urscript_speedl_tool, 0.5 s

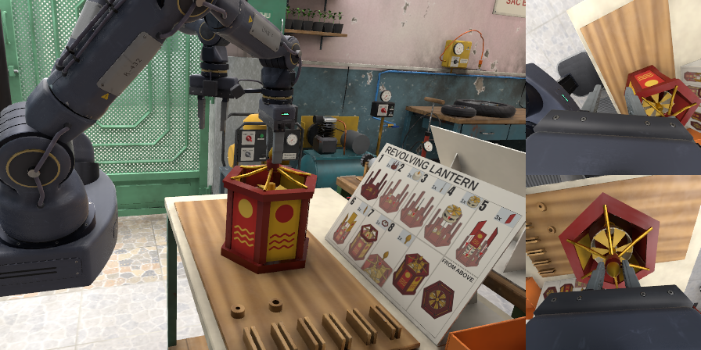R 42 240 885, 3 100 5, -30 -4 95, 32. L -114 206 1013, 0 100 -1, 99 0 -13, 44. Base. Camera 1251, 2 31 95, 100 -7 0

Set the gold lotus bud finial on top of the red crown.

speedl(in_tool([-0.001, 0.001, -0.028, 0.00, 0.00, 0.00]), a=5) # right
rq_move(181) # right
speedl(in_tool([0.000, 0.000, 0.000, 0.00, 0.00, 0.00]), a=5) # left
rq_move(154) # left
set_base([0.000, 0.000, 0.000])
